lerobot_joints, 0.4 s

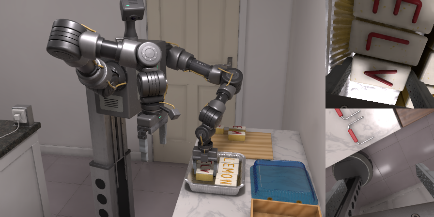R joints -21 128 20 114 -69 29 133, 412 -481 419, 0 0 -100, 0 -100 0, 110. L joints 76 3 -118 100 -64 -18 111, 383 46 43, -1 0 -100, 97 24 0, 80. Torso joints 912. Base. Camera 910 -1368 932, -43 83 -35, 89 45 -3
{"right_j1.pos": -20.6, "right_j2.pos": 127.8, "right_j3.pos": 19.8, "right_j4.pos": 114.3, "right_j5.pos": -69.1, "right_j6.pos": 29.3, "right_j7.pos": 133.3, "right_grip.pos": 100, "left_j1.pos": 76.2, "left_j2.pos": 2.5, "left_j3.pos": -118.4, "left_j4.pos": 99.9, "left_j5.pos": -63.6, "left_j6.pos": -18.1, "left_j7.pos": 110.7, "left_grip.pos": 73, "t1.pos": 912.4, "forward.pos": 0.0, "left.pos": 0.0, "turn_left.pos": 0.0}

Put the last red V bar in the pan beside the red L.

{"right_j1.pos": -20.6, "right_j2.pos": 127.8, "right_j3.pos": 19.8, "right_j4.pos": 114.3, "right_j5.pos": -69.1, "right_j6.pos": 29.3, "right_j7.pos": 133.3, "right_grip.pos": 100, "left_j1.pos": 76.0, "left_j2.pos": 2.5, "left_j3.pos": -118.5, "left_j4.pos": 99.8, "left_j5.pos": -63.5, "left_j6.pos": -18.2, "left_j7.pos": 110.5, "left_grip.pos": 86, "t1.pos": 912.4, "forward.pos": 0.0, "left.pos": 0.0, "turn_left.pos": 0.0}
